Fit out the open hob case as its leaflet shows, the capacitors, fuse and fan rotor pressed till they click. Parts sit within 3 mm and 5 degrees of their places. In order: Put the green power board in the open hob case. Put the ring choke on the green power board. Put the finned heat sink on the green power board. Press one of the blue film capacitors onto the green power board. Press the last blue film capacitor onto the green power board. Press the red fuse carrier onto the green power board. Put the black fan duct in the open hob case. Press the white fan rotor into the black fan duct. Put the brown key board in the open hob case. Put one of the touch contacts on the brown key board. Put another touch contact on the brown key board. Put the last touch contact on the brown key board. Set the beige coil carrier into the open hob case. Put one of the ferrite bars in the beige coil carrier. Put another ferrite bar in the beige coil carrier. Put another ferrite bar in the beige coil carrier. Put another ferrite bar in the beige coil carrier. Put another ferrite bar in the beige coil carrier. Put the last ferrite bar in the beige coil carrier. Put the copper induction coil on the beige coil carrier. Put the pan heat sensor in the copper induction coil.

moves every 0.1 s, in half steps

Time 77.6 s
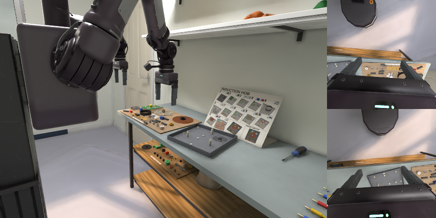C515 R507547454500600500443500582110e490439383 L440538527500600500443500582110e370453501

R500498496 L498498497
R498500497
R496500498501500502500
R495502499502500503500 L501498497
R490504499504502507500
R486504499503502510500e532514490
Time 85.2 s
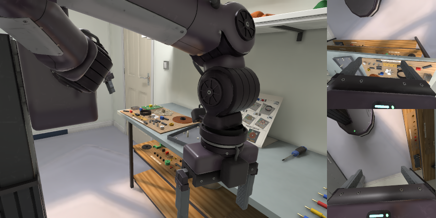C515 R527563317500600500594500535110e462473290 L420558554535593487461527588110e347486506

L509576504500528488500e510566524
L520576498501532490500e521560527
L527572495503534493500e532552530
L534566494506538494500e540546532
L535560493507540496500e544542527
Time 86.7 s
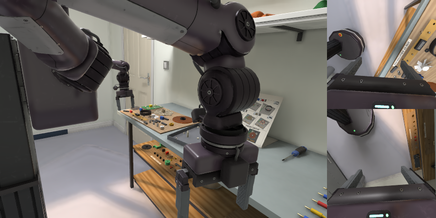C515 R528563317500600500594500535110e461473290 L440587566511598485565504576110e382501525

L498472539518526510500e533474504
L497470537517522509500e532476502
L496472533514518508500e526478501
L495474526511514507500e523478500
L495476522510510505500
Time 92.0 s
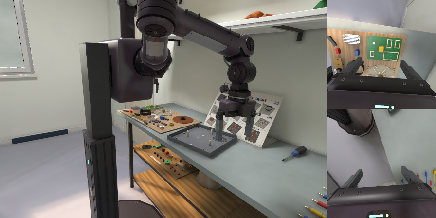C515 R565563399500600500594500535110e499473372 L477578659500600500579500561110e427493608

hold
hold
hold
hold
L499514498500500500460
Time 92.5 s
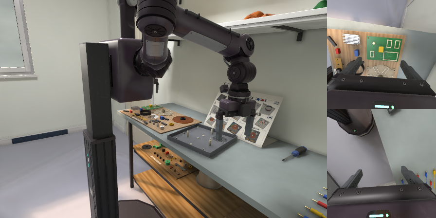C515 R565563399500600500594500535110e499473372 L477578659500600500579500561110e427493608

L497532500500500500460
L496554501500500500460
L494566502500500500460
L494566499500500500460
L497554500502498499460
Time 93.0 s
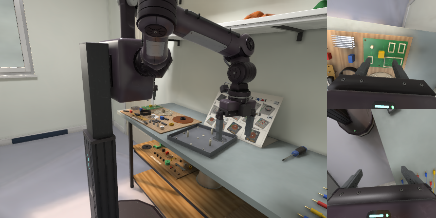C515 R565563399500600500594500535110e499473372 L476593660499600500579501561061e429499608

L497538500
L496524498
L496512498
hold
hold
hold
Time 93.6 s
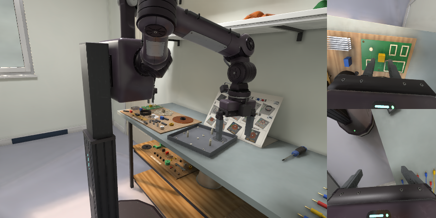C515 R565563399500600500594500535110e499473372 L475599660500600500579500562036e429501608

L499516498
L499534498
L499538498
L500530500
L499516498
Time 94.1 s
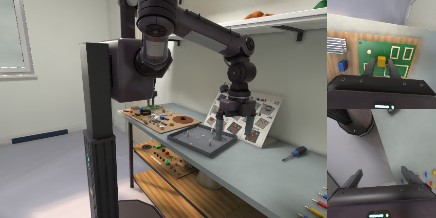C515 R565563399500600500594500535110e499473372 L476607660500600500579500562036e432505609

hold
hold
L499498498500502500482
hold
L500500500500500500500
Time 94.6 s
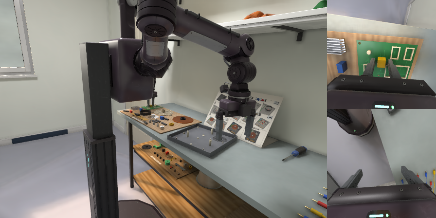C515 R565563399500600500594500535110e499473372 L475607660500600500579500561031e432505609

hold
L499498498
hold
L499498498500500500495
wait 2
L500478493
L506460481
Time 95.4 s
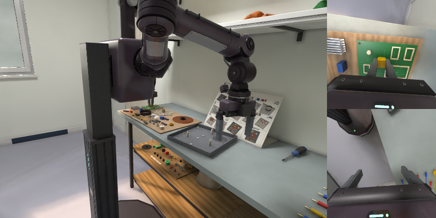C515 R565563399500600500594500535110e499473372 L476606660500600500579500561021e431504609

L527458448500498500500e480476500
L550470412e483478500
L562482391500496500500e490488500
L566490383e506496501
L568494382499496498500e520498500
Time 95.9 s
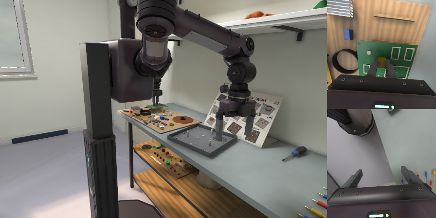C515 R565563399500600500594500535110e499473372 L487600640500600501578500563021e428500608

L568496382e533498501
L567498380500498500500e549504499
L567496380500496500500e556500499
L565496382e570500494
L568494382499496498500
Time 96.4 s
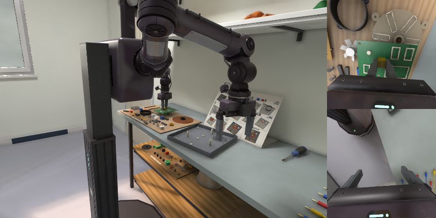C515 R565563399500600500594500535110e499472372 L508599604500600501576500565021e441500608

L568496382
L566496383499496498500
Re503500500 L566496383e595506468
L566496383500498500500e600502460
L566496383500496500500e603486448
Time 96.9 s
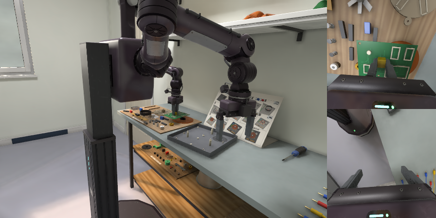C515 R565563399500600500594500535110e499472372 L525598575500600501574500567021e465502601

L565496382e600492437
L566496383499496498500e593502431
L563500383e593496413
L562502388500498500500e584494412
L558502396500498500500e572508409
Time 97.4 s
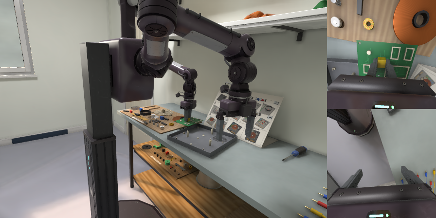C515 R565563399500600500594500534110e499472372 L546598540500600501571500570021e491500580

L549504410499498498500e554516417
L538502430499498498500e540510432
L525500452499498498500
L515500469
L507498485
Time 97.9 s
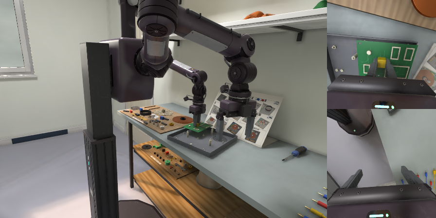C515 R565563399500600500594500534110e499472372 L556599522500600500570500571021e501503564

hold
hold
L497498502
hold
hold
L497498502
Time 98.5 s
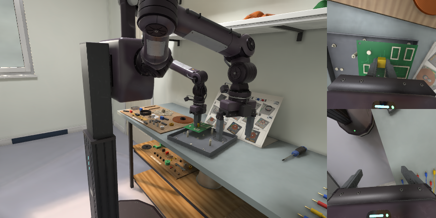C515 R565563399500600500594500535110e499472372 L556599522500600500570500571021e501503563

L495498504
hold
hold
hold
L497514500
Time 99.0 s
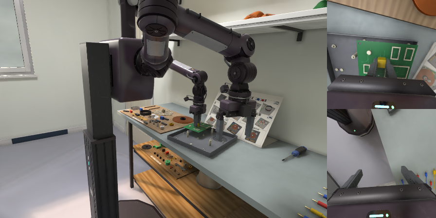C515 R565563399500600500594500535110e499472372 L556599522500600500570500571021e501503564

L497530502
L497534502
L497530502
L498522501
L497516500
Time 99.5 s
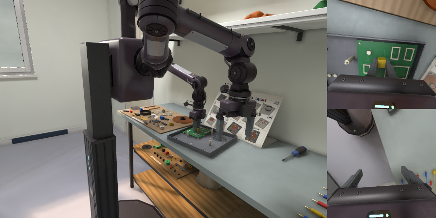C515 R565563399500600500594500535110e499472372 L556608523500600500570500571021e501508562

hold
hold
hold
L498500501500500500510
L498500501500500500507
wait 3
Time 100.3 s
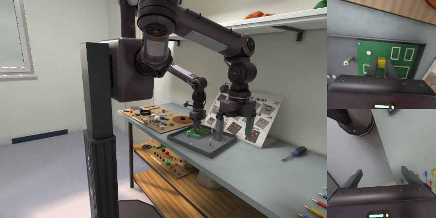C515 R565563399500600500594500535110e499472372 L556609523500600500570500571028e501508562

hold
hold
hold
L496478501
L491458504
L468452523500498500500
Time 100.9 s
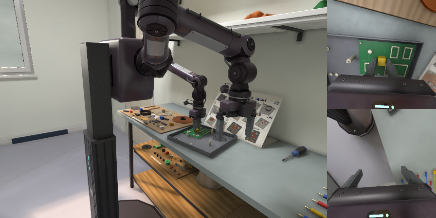C515 R565563399500600500594500535110e499472372 L556606523500600500570500571028e501506564

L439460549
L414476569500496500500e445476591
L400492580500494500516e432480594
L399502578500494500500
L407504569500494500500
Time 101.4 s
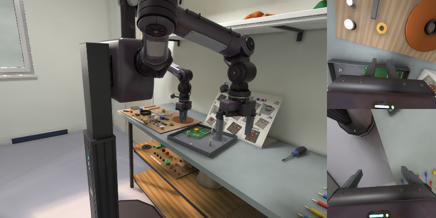C515 R565563399500600500594500535110e498472372 L534599541501600500567499574028e485500587

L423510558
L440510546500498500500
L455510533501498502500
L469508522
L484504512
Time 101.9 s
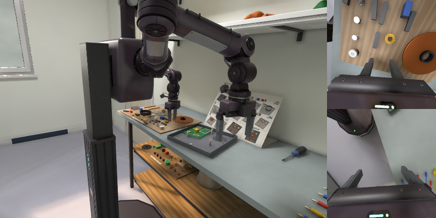C515 R565563399500600500594500535110e499472372 L519602552500600500565500576044e471501598

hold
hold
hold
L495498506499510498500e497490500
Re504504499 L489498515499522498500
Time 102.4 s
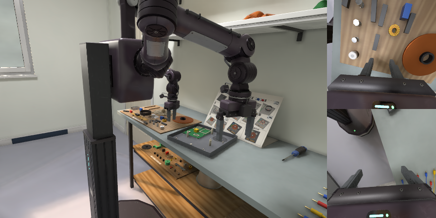C515 R565563399500600500594500534110e498473372 L518602553500600500567500574044e470500598

L482498526500540500500
L479500535500556500500
L473502542500566500500
L473498542500568500500
L472498540500566500500
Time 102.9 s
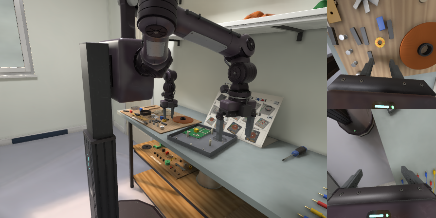C515 R565563399500600500594500535110e499473372 L513602562500600500595500531044e462496602

L475498538500562500500
L479500530500552500500
L483500524500542500500
L487498519500530500500
L489498513500520500500
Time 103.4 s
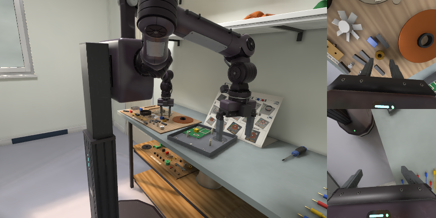C515 R565563399500600500594500535110e499473372 L508602570500600500599500486044e455494604

L495500506
L497500502500502500500
hold
hold
L495516504
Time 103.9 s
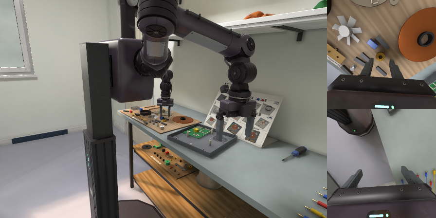C515 R565563399500600500594500535110e499473372 L507602571500600500598500482044e454493605

L493534507e496534505
L493538507e496542505
L495532504e501532502
L497518500
L497504500502500499500
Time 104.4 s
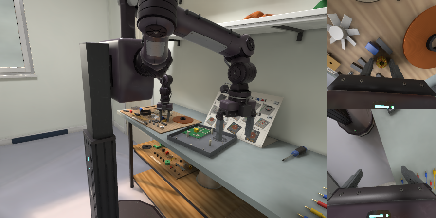C515 R565563399500600500594500535110e499473372 L506610572500600500598500482044e454501605

hold
L497498500500500500483
L498500501
hold
hold
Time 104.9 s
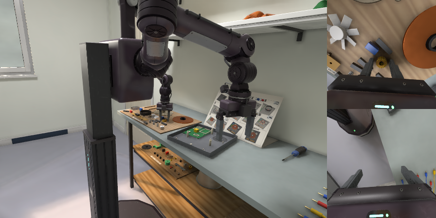C515 R565563399500600500594500535110e499473372 L507610572500600500598500482037e454501605

hold
hold
hold
hold
L501482494
L510466483500502500500
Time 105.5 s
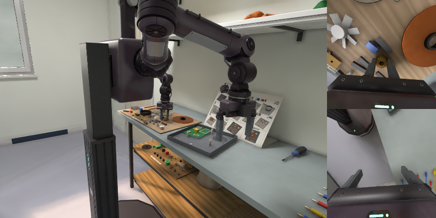C515 R565563399500600500594500535110e499473372 L507609572500600500598500482030e454500605

L533468454500508500500
L554480424500512500500
L568486406500514500500
L573488400500514500500e603504441
L575488399500514500500e602498429
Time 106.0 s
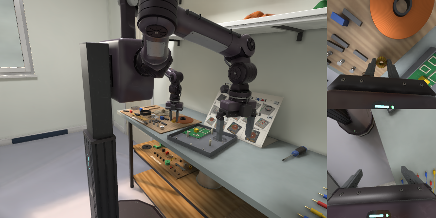C515 R565563399500600500594500535110e499473372 L522603551499600500596501472030e474500596

L572488401499514498500
L567492405499514498500
L561496414499514498500
L552500428500510500500
L542502442500508500500
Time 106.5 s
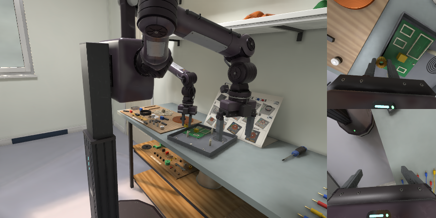C515 R565563399500600500594500534110e499473372 L542602525499600500592501460030e495502575

L528502460500506497500
L517502476500504497500
L507500490
hold
hold
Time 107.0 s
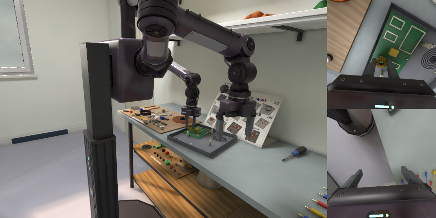C515 R565563399500600500594500535110e499473372 L546603520500600501590500457030e499503569

L498510501
L498520501
L496522501
L496516501
L498514501
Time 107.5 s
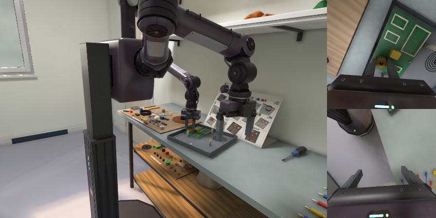C515 R565563399500600500594500535110e499473372 L546607521500600500590500457030e499505568

L498512501
hold
hold
hold
L497500500500500500508
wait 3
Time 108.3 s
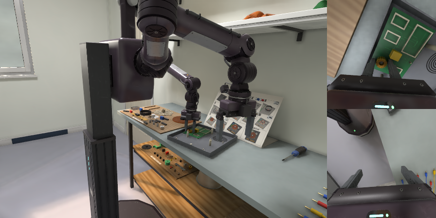C515 R565563399500600500594500535110e499473372 L546609521500600501590500457038e499506568

hold
hold
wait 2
L495478504e501484502
L489458513500502500500e493472515
L469452542500504500500e474464546
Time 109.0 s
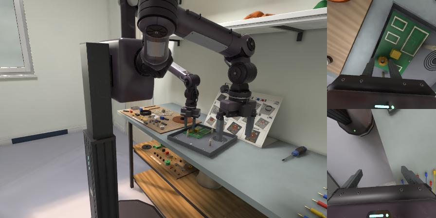C515 R565563399500600500594500535110e499473372 L544603522500600501590500456038e498503569

L447456573500506500500e452462574
L431472596498508501500e433468588
L424490607498510501516e423478585
L420498612500510500500e413484580
L424498609500510500500e405484573
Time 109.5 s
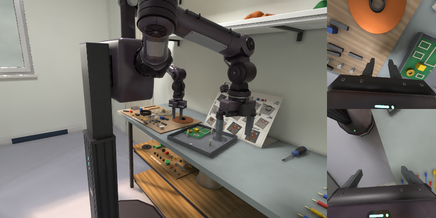C515 R565563399500600500594500535110e499473372 L525598550500600500586500449039e479495592

L421500609501510502500e403484560
L421498609501510502500
L421498609500508500500
L422498611500508500500
L419498610500510500500e379514528
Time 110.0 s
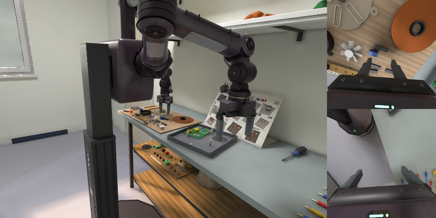C515 R565563399500600500594500535110e498473372 L504598580500600500581500442054e448493606

L420498612500510500500
L422500611501510502500e389522506
L422498611501510502500
L422498608500510500500
L422498608502510499500
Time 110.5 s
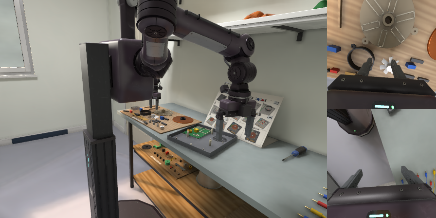C515 R565563399500600500594500535110e499473372 L485598607500600499576499435054e418498607

L422498611503510500500
L422498611501510502500
L424500609500510500500
L424500609500510500500
L422502608503510500500
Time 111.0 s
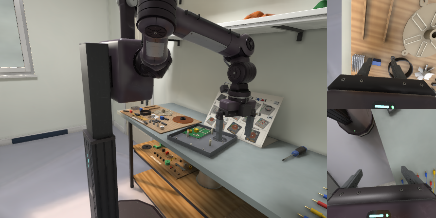C515 R565563399500600500594500535110e499473372 L462598641500600499569499428054e405502603

L424502607503510500500
L426504603500510500500
L433504595500510500500
L442504581503508500500
L455502564503506500500
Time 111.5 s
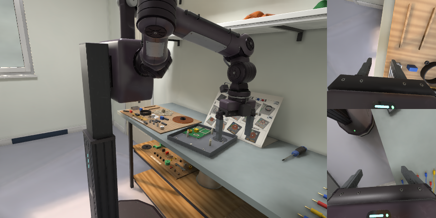C515 R565563399500600500594500535110e499473372 L445599665500600500563499423054e410502605

L467500543
L478500528501502502500
L489500513
hold
L499498498502500499500
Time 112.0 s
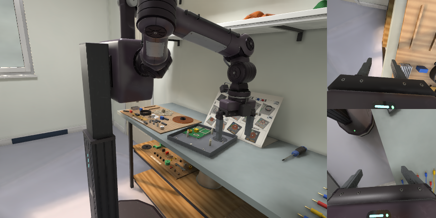C515 R565563399500600500594500535110e499473372 L440600672500600500562500421054e416503607

hold
hold
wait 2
L500498497
L501498494
L501498494
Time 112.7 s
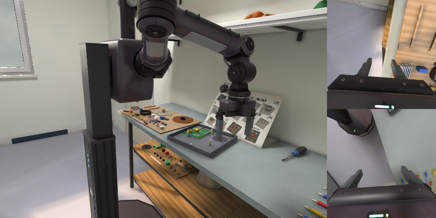C515 R565563399500600500594500535110e499473372 L440600672500600500562500421054e415503607

hold
hold
B498497500
B492488500
B483475501
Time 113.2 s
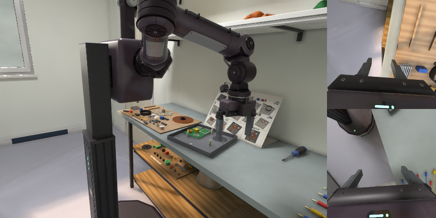C515 R565563398500600499594500535110e499473370 L440601670500600500562500421054e415503604

B476464501
B472458501
B473460500
B478467500
B487480500
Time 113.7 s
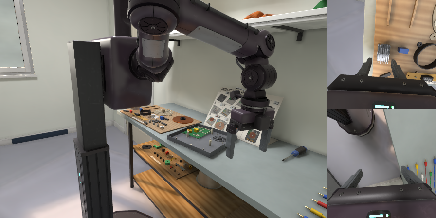C515 R565564370500600501594499535110e499473346 L440598643500600501562501422054e415503580

hold
hold
hold
hold
hold
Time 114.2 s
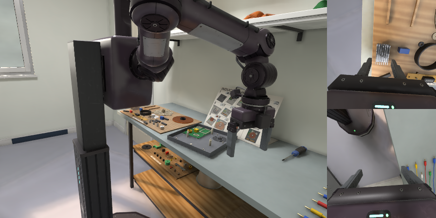C515 R566563372500600499594500535110e500473344 L440601644500600500562500422054e415503578

hold
hold
hold
hold
hold
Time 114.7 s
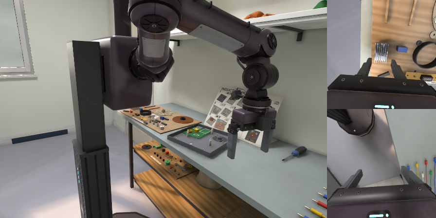C515 R565563371500600500594500535110e500473344 L440600643500600500562500422054e415503578

L495506496
L493510493
L494506495
hold
hold
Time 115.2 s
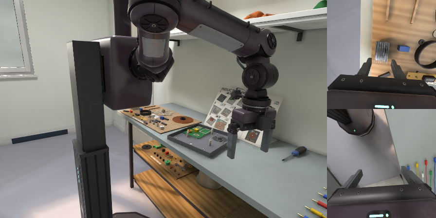C515 R565563371500600500594500535110e499473344 L439602643500600500562500422054e414504578

hold
L500516500
L500530500
L499532498
L499526498500502500500
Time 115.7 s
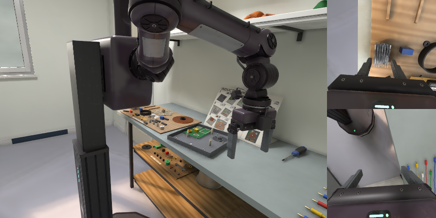C515 R566563371500600500594500535110e499473344 L439608643500600500562500421054e417506578

L499514498
hold
hold
L499498498500500500482
hold
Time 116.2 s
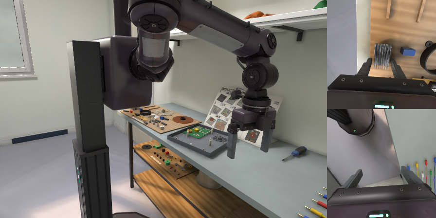C515 R565563371500600500594500535110e499473344 L439609643500600500561500421054e418507578

hold
hold
hold
hold
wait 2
L502478496
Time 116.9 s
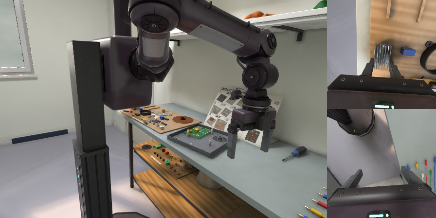C515 R565563371500600500594500535110e499473344 L439609643500600500561500421039e418507579

L509460489
L535452467500498500500
L564454445
L588470430500498500500
L599490422499496498500
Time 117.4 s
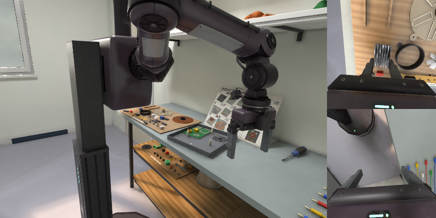C515 R565563371500600500594500535110e499473344 L452599633500600500562500422039e412503577

L603500417
L603502417499498498500
L601500418500498497500
L600500416500496497500
L600500416e556494509
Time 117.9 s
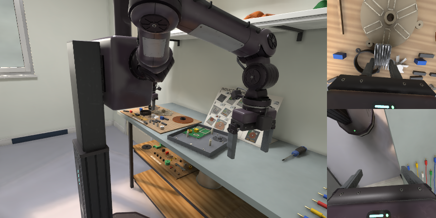C515 R565563371500600500594500535110e499473344 L483600608501600500565499424039e419503579

L597500416499498498500
L597498416499498498500
L596500411499496498500
L594502411
L594500411499498498500
